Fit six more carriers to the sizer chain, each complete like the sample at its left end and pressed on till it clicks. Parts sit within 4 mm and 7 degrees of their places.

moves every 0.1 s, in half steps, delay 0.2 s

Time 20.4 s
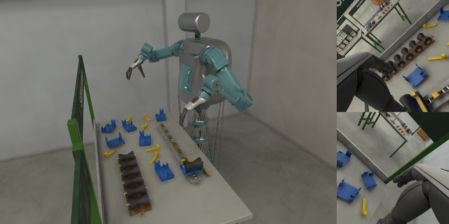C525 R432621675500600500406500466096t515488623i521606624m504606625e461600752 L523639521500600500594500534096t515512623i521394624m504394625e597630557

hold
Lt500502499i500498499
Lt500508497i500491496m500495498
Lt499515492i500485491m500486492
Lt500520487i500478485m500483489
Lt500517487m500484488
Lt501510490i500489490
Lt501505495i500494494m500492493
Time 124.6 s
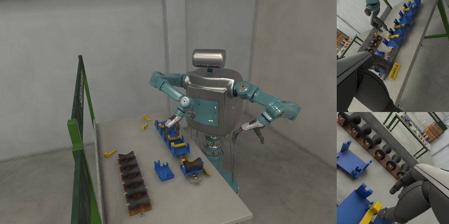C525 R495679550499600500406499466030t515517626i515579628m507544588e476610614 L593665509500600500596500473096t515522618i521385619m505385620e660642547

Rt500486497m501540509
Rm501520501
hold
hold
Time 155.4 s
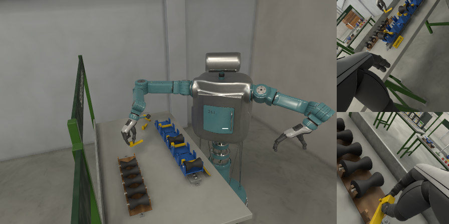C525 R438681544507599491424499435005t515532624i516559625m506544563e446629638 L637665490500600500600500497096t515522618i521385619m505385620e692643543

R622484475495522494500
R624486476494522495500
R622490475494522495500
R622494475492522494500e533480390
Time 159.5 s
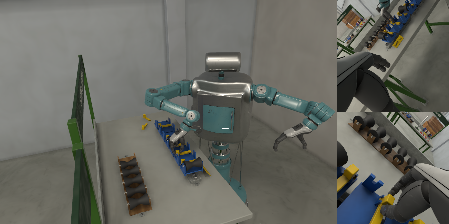C525 R502691529501600499404500471013t515527624i516565625m506545564e469627579 L637665490500600500600500497096t515522618i521385619m505385620e692643543

Rm500501504
Rm500501503
hold
Rm500500502
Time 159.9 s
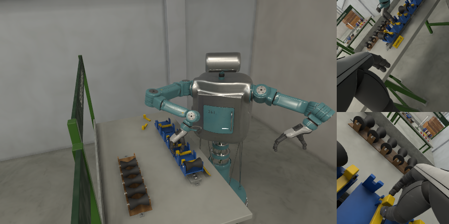C525 R502691529501600499404500471015t515526624i515568625m506544570e469627579 L637665490500600500600500497096t515522618i521385619m505385620e692643543

Rm500500502
R500496500e504490498
R500476500e504468501
R500456500m500500501e504448505
R500444500e504444508
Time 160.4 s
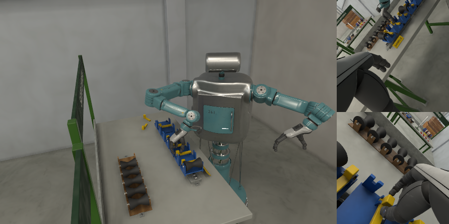C525 R502690529501600499404500471016t515526624i515568625m506544573e469626579 L637665490500600500600500497096t515522618i521385619m505385620e692643543

R500446500e506444509
R500466500e505462506
R500488500
hold
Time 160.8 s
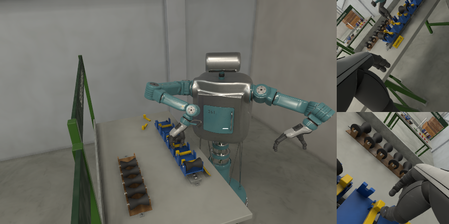C525 R502679529501600498404500471016t515526624i515568625m506544574e470613580 L637665490500600500600500497096t515522618i521385619m505385620e692643543

hold
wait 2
Rt500496501i500505501m499499504
Rt500485502i500518502m499505523
Rt500472501i503529500m497528544
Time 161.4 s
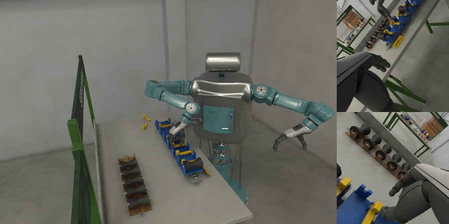C525 R502679529501600498404500471016t515526624i515568626m506544574e471613580 L637665490500600500600500497096t515522618i521385619m505385620e692643543

Rt500467498i503528498m495552545
Rt500475497i506521497m497556529
Rm501535509
Ri503505499m502519501
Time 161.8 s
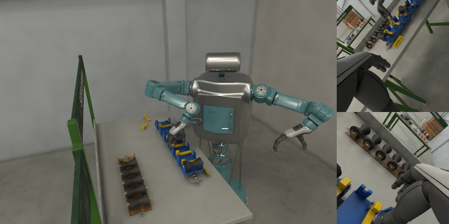C525 R502679529501600498404500471063t515502626i517594626m502565616e471613580 L637665490500600500600500497096t515522618i521385619m505385620e692643543

hold
R498500496502498501500t500502501i500498501m501497500
R482502484506486502500t500508501i500492501m501489499
R464504471509470504500t500511501i500489501
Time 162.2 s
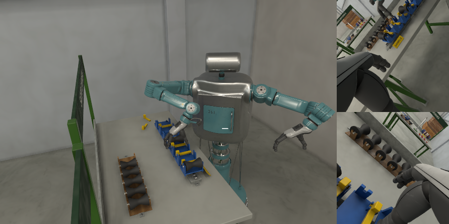C525 R502679529501600499404500471096t515488623i521606624m503605626e471613580 L637665490500600500600500497096t515522618i521385619m505385620e692643543

R447504461511458505500t500513501i500487500m500489500
R440504454514452508500i500489500m500488501
R436506451515448511500i500488500m500488500
R436508451513446512500t500503498i500488500m500488500e485500517
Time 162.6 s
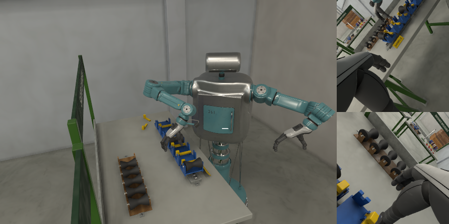C525 R496679524498600504411500454081t515498625i521594625m504593625e468614583 L637665490500600500600500497096t515522618i521385619m505385620e692643543

R436510451511446513500t500507499i500490500m500495500
R436512451511446513500t500510500i500495500m500495500
R435516453509446514500t500511500i500497500m500498500
R435516453508446516500t500502500i500497500m500497500
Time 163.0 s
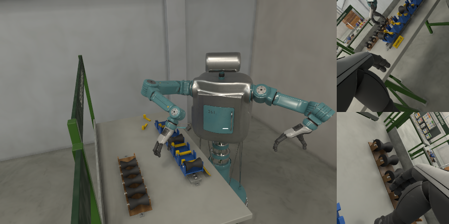C525 R482681514487598512434500425059t515506624i521580625m504579625e465614587 L637665490500600500600500497096t515522618i521385619m505385620e692643543

R437514454504446518500t501500500i500499500m500499500
R437514454504446518500t500499500
R437516454503446517500t500506500i500497500m500499500e494514505
R438516455502446518500t500502500i500501500m500501500e497514500
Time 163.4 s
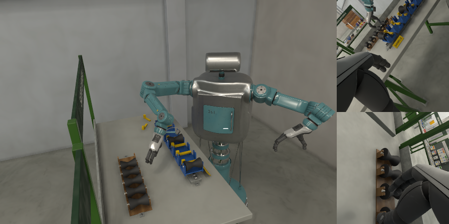C525 R466684503470595509472500404049t515512625i521576625m504577625e462619589 L637665490500600500600500497096t515522618i521385619m505385620e692643543

R440514457499448519500t500503500i500499500m500499500
R441514459498450516500i500502500m500501500
R445512463497454515500
R453510469495462514500
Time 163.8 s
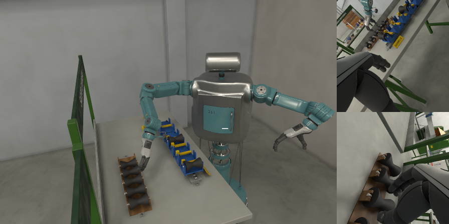C525 R454687495458591498505500400046t515516625i521576625m504577625e461622588 L637665490500600500600500497096t515522618i521385619m505385620e692643543

R473506483497478508500
R489502495499492504500
hold
hold
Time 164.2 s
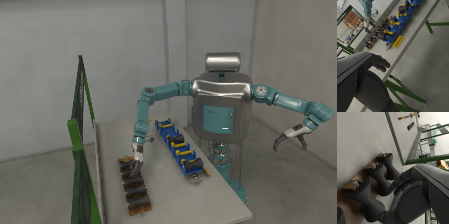C525 R445689488453587484531500405046t515516625i521577625m504577625e462627587 L637665490500600500600500497096t515522618i521385619m505385620e692643543

hold
R500528500
R500556500500498500500t500503500i500497500m500497500
R500564500t500505500i500495500m500495500
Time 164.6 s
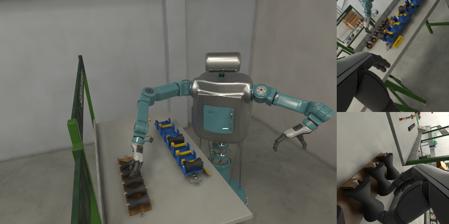C525 R445689488452586484531500405046t515516625i521577625m504577625e462627587 L637665490500600500600500497096t515522618i521385619m505385620e692643543

R500550500t500505500i500495500m500495500e507520490
R502538501t500505500i500495500m500495500
R500528500t500505500i500495500m500495500
R500516500t500505500i500495500m500495500
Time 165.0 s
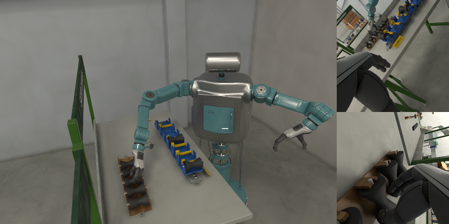C525 R445700488452586484532500405038t515520625i521573625m504573625e463633585 L637665490500600500600500497096t515522618i521385619m505385620e692643543

R500506500t500505500i500495500m500495500
Rt500505500i500495500m500495500
Rt500505500i500495500m500497500
Rt500500499i500494500m500500499
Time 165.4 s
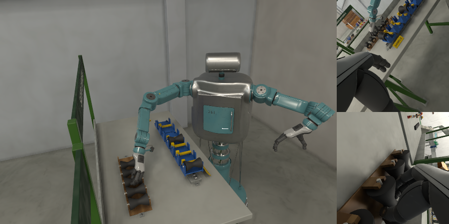C525 R445704488452586484532500405028t515525625i521567626m504568626e464635584 L637665490500600500600500497096t515522618i521385619m505385620e692643543

Rt500505499i500497499m500498499
Rt501512497i500494498m500495498
Rt502518495i500492496m500494498
Ri500491497m500494498
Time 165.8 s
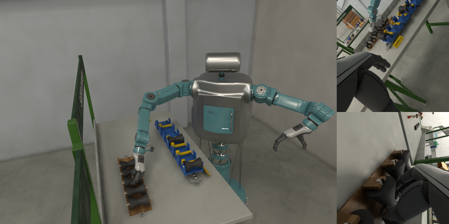C525 R445704488452586484532500405025t515525625i521564626m504567625e464635584 L637665490500600500600500497096t515522618i521385619m505385620e692643543

Ri500490497m500493498
R500494500
R500464500
R505432504
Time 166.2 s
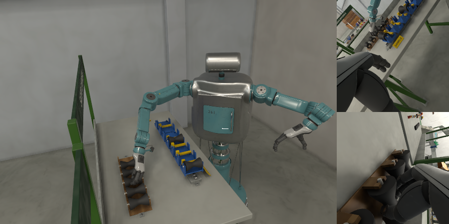C525 R445704488452586484532500405022t515528624i521564625m504567625e464635585 L637665490500600500600500497096t515522618i521385619m505385620e692643543

R523410512
R551412522e483434530
R579432535
R599458547
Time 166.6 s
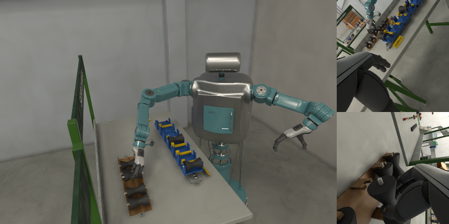C525 R446692489452586484532500405022t516528624i522564625m504566625e461628588 L637665490500600500600500497096t515522618i521385619m505385620e692643543

R607472553
R608474551
R611474551
R611476551e509476494
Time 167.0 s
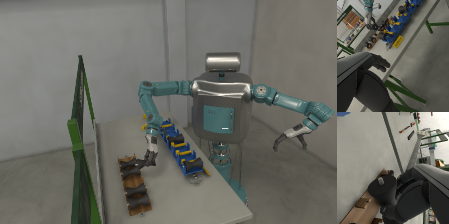C525 R468681499452586484532500405022t516528624i522564625m504566625e458617595 L637665490500600500600500497096t515522618i521385619m505385620e692643543

R611484551e516474485
R610492553
R611496551
R607502550
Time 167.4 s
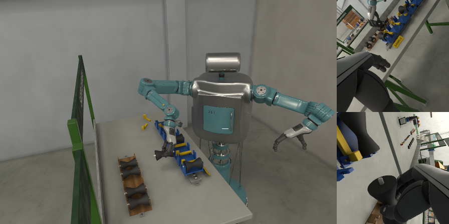C525 R488677508452586484532500405022t516528624i522564625m504566625e459614594 L637665490500600500600500497096t515522618i521385619m505385620e692643543

R594508544e538492458
R575514537e535494461
R542510521t500515496
R515504506
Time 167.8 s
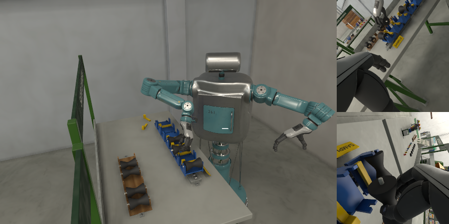C525 R510677519452586484532500405022t516528624i522564625m504566625e466612586 L637665490500600500600500497096t515522618i521385619m505385620e692643543

hold
R500500500
hold
R500504500499498502500
R500510503499494504500
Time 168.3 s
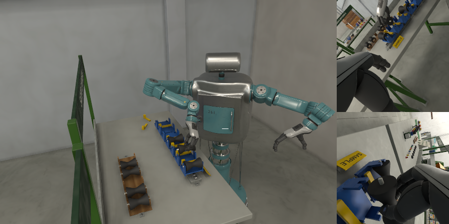C525 R516678521452586484532500405022t516528624i522564625m504566625e469611583 L637665490500600500600500497096t515522618i521385619m505385620e692643543

R500514503498494506500
R502514501
R500518500
R500528500
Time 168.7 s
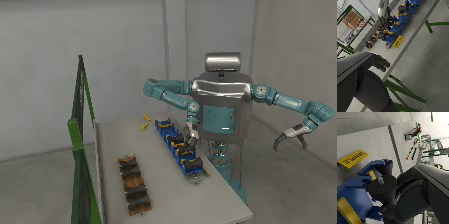C525 R515680521450585481535500406022t516528624i522564625m504566625e469612583 L637665490500600500600500497096t515522618i521385619m505385620e692643543

R500532500
R500528500500498500500
R500522500
R499520502
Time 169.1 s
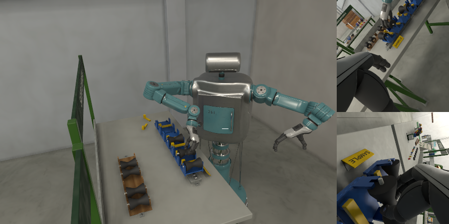C525 R516686521450585481535500406022t516528624i522564625m504566625e469616581 L637665490500600500600500497096t515522618i521385619m505385620e692643543

R500516500
R500510500
R500506500
hold
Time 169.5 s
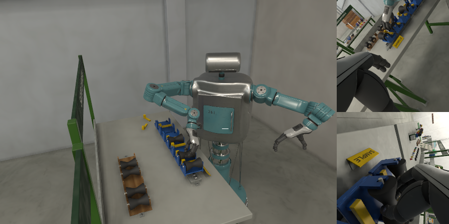C525 R516690521450585481536500407022t516528624i522564625m504566626e469619581 L637665490500600500600500497096t515522618i521385619m505385620e692643543

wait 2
R500500500t500508498i499495498m500497499
Rt501500500i500499500m500499500
Rt500499500i500501500m500501500
Rt500499500i500502500m500502500
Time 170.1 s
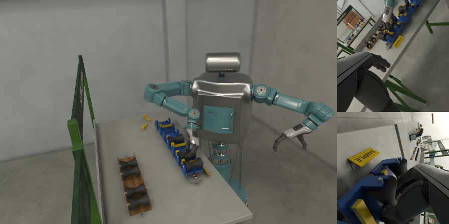C525 R515690521450585481536500407023t516528624i521564625m504566626e469620580 L637665490500600500600500497096t515522618i521385619m505385620e692643543

Rt500498500i500502500m500503500
Rt500498500i500503500m500503500
Rt499495500i500506500m500505500
Rt499496500m500503500
